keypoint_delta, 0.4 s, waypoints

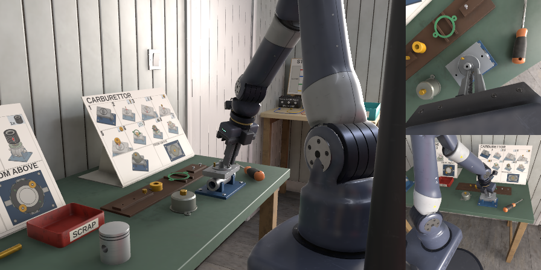R 77 290 1014, -22 94 26, 76 0 65, 8. Base. Camera 382, 0 21 98, 100 0 0

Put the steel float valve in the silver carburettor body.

R489475498489502486513501510 B500500500
